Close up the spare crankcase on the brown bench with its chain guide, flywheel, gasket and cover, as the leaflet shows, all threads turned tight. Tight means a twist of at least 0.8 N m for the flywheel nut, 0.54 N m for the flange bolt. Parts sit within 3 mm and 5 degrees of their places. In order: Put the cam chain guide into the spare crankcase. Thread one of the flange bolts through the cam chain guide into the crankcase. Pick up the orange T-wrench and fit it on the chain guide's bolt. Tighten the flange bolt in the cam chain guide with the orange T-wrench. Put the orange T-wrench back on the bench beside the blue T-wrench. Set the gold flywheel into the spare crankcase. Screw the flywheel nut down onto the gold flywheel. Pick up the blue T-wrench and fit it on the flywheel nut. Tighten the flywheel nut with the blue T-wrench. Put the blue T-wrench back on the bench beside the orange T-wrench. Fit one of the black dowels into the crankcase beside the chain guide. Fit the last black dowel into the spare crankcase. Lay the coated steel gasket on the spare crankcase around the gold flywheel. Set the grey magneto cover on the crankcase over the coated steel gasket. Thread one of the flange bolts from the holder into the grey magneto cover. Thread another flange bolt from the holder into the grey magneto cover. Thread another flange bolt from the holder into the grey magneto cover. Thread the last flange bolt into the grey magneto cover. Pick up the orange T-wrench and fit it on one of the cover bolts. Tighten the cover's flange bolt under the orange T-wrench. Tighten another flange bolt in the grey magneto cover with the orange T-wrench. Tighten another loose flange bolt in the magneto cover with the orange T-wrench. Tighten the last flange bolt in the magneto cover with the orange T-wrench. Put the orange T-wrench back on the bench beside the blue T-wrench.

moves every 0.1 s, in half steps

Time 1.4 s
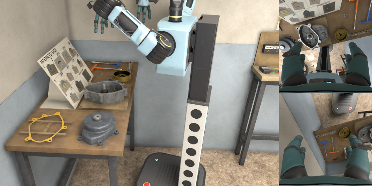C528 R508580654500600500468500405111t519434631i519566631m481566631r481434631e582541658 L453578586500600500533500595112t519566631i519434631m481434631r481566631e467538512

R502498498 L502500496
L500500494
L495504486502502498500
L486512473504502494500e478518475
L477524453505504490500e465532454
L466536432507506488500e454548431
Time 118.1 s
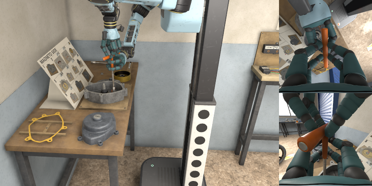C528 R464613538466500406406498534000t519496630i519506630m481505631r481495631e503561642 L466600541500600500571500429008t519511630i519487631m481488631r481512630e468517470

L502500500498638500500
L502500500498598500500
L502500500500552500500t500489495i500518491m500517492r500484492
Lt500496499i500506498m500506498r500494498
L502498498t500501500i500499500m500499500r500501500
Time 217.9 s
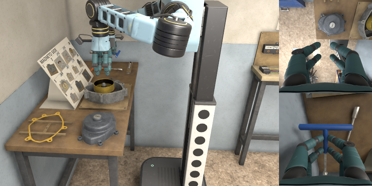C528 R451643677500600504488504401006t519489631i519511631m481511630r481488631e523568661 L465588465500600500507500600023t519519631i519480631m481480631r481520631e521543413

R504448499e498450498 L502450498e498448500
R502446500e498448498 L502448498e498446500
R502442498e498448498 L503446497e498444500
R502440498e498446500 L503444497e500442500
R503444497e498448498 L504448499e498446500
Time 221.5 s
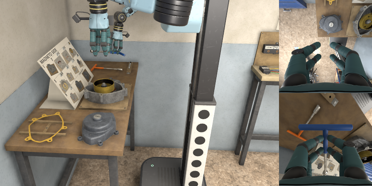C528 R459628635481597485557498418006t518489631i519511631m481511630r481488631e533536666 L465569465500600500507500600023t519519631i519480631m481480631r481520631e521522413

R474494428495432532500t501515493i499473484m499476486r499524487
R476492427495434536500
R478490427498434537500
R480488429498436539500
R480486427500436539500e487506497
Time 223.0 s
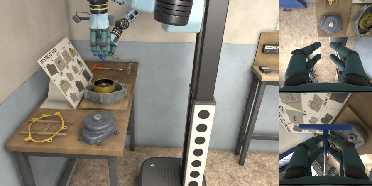C528 R447616588450563440556576533006t519489631i519511631m481511630r481488631e526542663 L465569464500600500507500600023t519519631i519480631m481480631r481520631e522522413

R499464437513456561500
R501462438513458561500e480502492
R504460442516460562500
R504458444516462562500
R506458443516466564500
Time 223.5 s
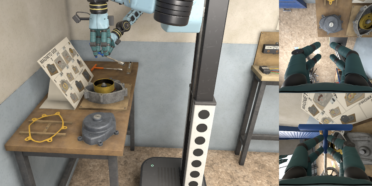C528 R446608576445546431506585552006t519489631i519511631m481511630r481488631e523544662 L465569464500600500507500600023t519519631i519480631m481480631r481520631e522522413

R507456445516468566500e492518491
R509456449516472566500
R510454451519474568500
R510454453519478570500
R511454457521480569500
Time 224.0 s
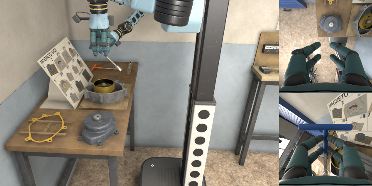C528 R447599565441528424455567559006t519489631i519511631m481511630r481488631e522548660 L465569464500600500507500600023t519519631i519480631m481480631r481520631e522522413

R514454460522484571500
R514452462522486571500
R515452466523490571500
R516454470523492571500t499514494
R515464474525496570500
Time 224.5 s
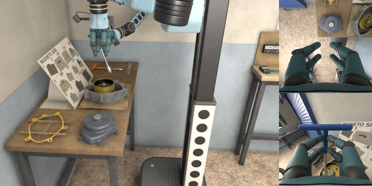C528 R449589558438509422426525562006t519489631i519511631m481511630r481488631e524553659 L465569464500600500507500600023t519519631i519480631m481480631r481520631e522522413

R514476479523498567500
R511498483516500548500
R508520490
R507540494
R506550499
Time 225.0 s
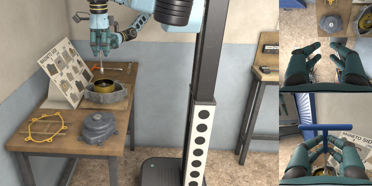C528 R451591555437500422422499563006t519489631i519511631m481511630r481488631e523558656 L465569464500600500507500600023t519519631i519480631m481480631r481520631e522522413

R504542501
R502528502
hold
hold
R502500502
hold
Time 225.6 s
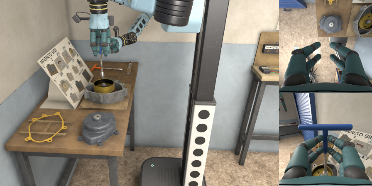C528 R451596555437500422422499563006t519489631i519511631m481511630r481488631e522560654 L465569464500600500507500600023t519519631i519480631m481480631r481520631e522522413

hold
hold
hold
R503498503
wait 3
R510502488498498502500
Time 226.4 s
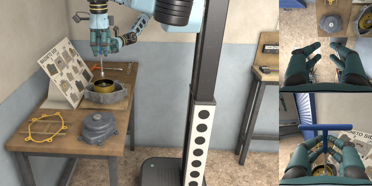C528 R451596555437500422422499563006t519489631i519511631m481511630r481488631e522560655 L465569464500600500507500600023t519519631i519480631m481480631r481520631e522522413

R515508476497496503500
R517516474497494503500
R514520481
R508518490
R505514497
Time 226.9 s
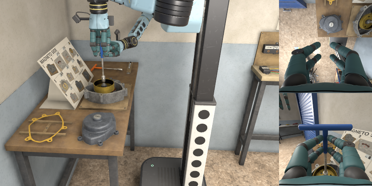C528 R453600551439498421421499561006t519489631i519511631m481511630r481488631e521563652 L465570464500600500507500600023t519519631i519480631m481480631r481520631e522522413

hold
R502504502
hold
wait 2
R502500500
hold
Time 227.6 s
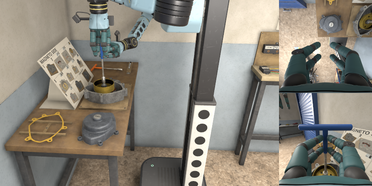C528 R453601551439498421421499561006t519489631i519511631m481511630r481488631e521563651 L465569464500600500507500600023t519519631i519480631m481480631r481520631e522522413

R502502500
R504502499
R504506499
R502508500
R502506502
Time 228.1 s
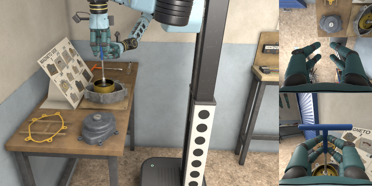C528 R453602550439498421421499561006t519489631i519511631m481511630r481488631e520564651 L465569464500600500507500600023t519519631i519480631m481480631r481520631e522522413

hold
hold
R500502502500500500500
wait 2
R502500502
R502498502500498500500
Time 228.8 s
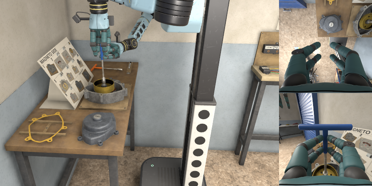C528 R453602551439498421421499561006t519489631i519511631m481510630r481488631e520564651 L465570464500600500507500600023t519519631i519480631m481480631r481520631e521522413

R500496502500490500500t501515494i499474485m499476486r499524487
R498498502500480500500i499474485m499476486r499524487
R498498502500476500500i499474485m499476486r499524487
R500498502500482500500i499474485m499476486r499524487
R504498501500500500500t500515493i499474485m499476486r499524487
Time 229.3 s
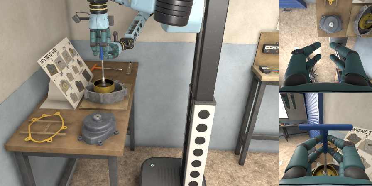C528 R453602551449498414414499551006t519489631i519511631m481510630r481488631e516560651 L465570464500600500507500600023t519519631i519480631m481480631r481520631e522522413

R506496499498520500500i499474485m499476486r499524487
R507496496500534502500i499474485m499476486r499524487e543538493
R509498496500538500500i499474485m499476486r499524487
R508500498500532500500i499473485m499476486r499524487
R506500501500522500500i499474485m499476486r499524487
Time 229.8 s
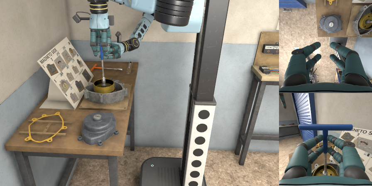C528 R453602550433498426426499567006t519489631i519511631m481510630r481488631e523566650 L466569464500600500507500600023t519519631i519480631m481480631r481520631e522522413

R502500502500504500500
R500498502500488500500
R498498502500480500500
R499498504500480500500
R501502504
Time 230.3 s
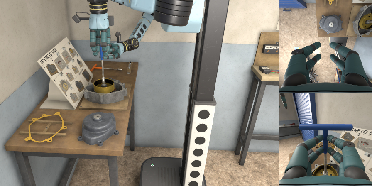C528 R453602550437498422422499563006t519489631i519511631m481510630r481488631e521565651 L465570464500600500507500600023t519519631i519480631m481480631r481520631e522522413

R502504502
hold
hold
hold
hold
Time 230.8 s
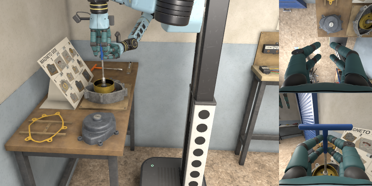C528 R453602550439497421421499561006t519489631i519511631m481510630r481488631e520564651 L466569464500600500507500600023t519519631i519480631m481480631r481520631e522522413

R502500502
R502496502
R502492502
R502490502
hold
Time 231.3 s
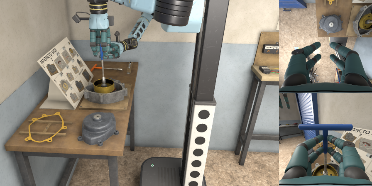C528 R453601551439498421421499561006t519489631i519511631m481510630r481488631e521564651 L465570464501600500507500600023t519519631i519480631m481480631r481520631e522522413

hold
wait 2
R502498500
R500498500
R500500500
R502502500
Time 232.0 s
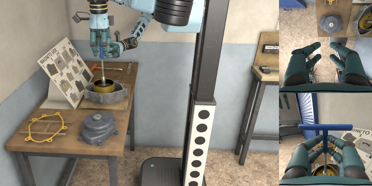C528 R453601551439498421421499561006t519489631i519511631m481510630r481488631e521564651 L465569464500600500507500600023t519519631i519480631m481480631r481520631e522522413

R502504500
R502506500
hold
hold
hold
R502494502
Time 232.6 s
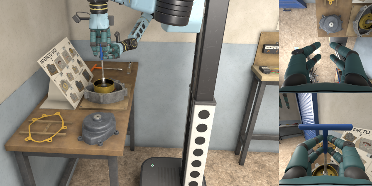C528 R453602550439498421421499561006t519489631i519511631m481510630r481488631e520564651 L465569464500600500507500600023t519519631i519480631m481480631r481520631e522522413

R502490502
hold
hold
hold
hold
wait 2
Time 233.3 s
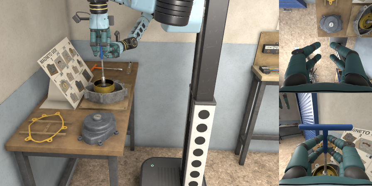C528 R453601550439498421421499561006t519489631i519511631m481510630r481488631e521564651 L465569464500600500507500600023t519519631i519480631m481480631r481520631e522522413

R504500501
R504502501
R504504501
R502504500
R502504500
hold
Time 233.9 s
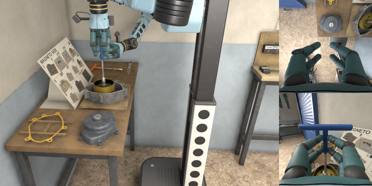C528 R453602550439498421421499561006t519489631i519511631m481510630r481488631e520564651 L465569464500600500507500600023t519519631i519480631m481480631r481520631e522522413

R502500502
hold
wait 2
R502496502500498500500
R500496502500488502500
R498496502500478502500
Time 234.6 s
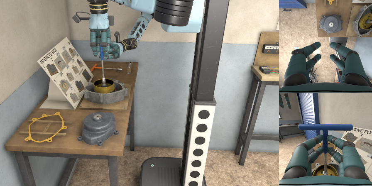C528 R453602550442498419419499558006t519489631i519511631m481510630r481488631e520564651 L465569464500600500507500600023t519519631i519480631m481480631r481520631e522522413

R498498502500476500500
R500500502500482500500
R502498502500500500500
R506498499500520500500
R508498498500534500500
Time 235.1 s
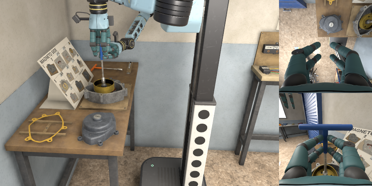C528 R453602550444498417417499556006t519489631i519511631m481510630r481488631e517561651 L465570464501600500507500600023t519519631i519480631m481480631r481520631e522522413

R509498496500538500500
R508500498500532500500
R506500501500522500500
R502500502500504500500
R500498502500488500500
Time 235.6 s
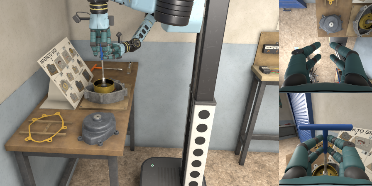C528 R453602550431498427427499569006t519489631i519511631m481510630r481488631e525568649 L465569464500600500507500600023t519519631i519480631m481480631r481520631e522522413

R498498502500480500500
R499500504500480500500
hold
hold
hold
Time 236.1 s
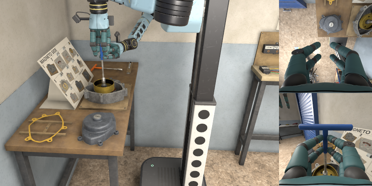C528 R453602550439498421421499561006t519489631i519511631m481510630r481488631e521565651 L465569464500600500507500600023t519519631i519480631m481480631r481520631e522522413

hold
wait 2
R502494502
R502490502
hold
hold
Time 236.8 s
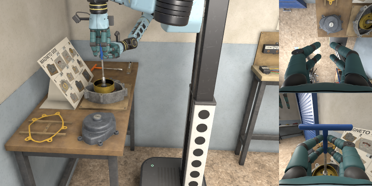C528 R453601550439498421421499561006t519489631i519511631m481510630r481488631e521564651 L465570464500600500507500600023t519519631i519480631m481480631r481520631e522522413

hold
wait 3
R504498501
R504500501
R504502501
R502504502
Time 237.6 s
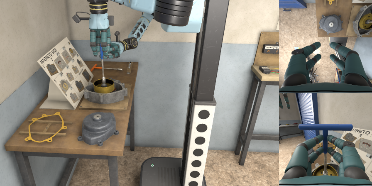C528 R453601550439498421421499561006t519489631i519511631m481510630r481488631e521564651 L465569464500600500507500600023t519519631i519480631m481480631r481520631e522522413

R502504502
R502504502
hold
hold
R502498502
R502496502500498500500
